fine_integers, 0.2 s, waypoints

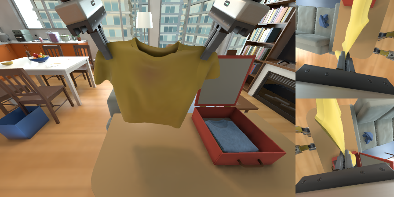R 449 -162 476, 29 21 -93, 96 0 29, 3. L 450 113 477, 29 -21 -93, -96 0 -30, 3. Base. Head 0 34. Camera 128 0 543, 83 0 -56, 0 -100 0
44941,-16200,47584,21072,21796,5489,294,44996,11304,47657,-21038,21825,-5541,255,0,0,0,10,5991

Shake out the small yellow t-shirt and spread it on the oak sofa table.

42634,-16302,45508,21660,22213,4704,590,42695,11398,45584,-21706,22223,-4674,2,-8,1,0,11,6005
